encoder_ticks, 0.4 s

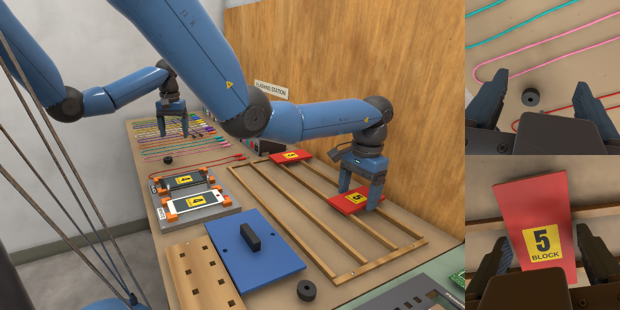R joints 40 28 61 0 -89 -5, 482 -551 14, 0 0 -100, -56 -83 0, 76. L joints -17 18 89 0 -107 38, 520 80 76, 0 0 -100, 35 -94 0, 76. Torso joints 688. Base. Camera -176 -556 405, 79 45 -42, 48 -88 -2
2501,2372,2744,2046,1031,1986,76,1853,2247,3064,2047,835,2478,76,688,0,0,2048

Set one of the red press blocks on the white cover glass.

2500,2372,2748,2046,1027,1986,58,1853,2247,3064,2047,835,2478,76,688,0,0,2048
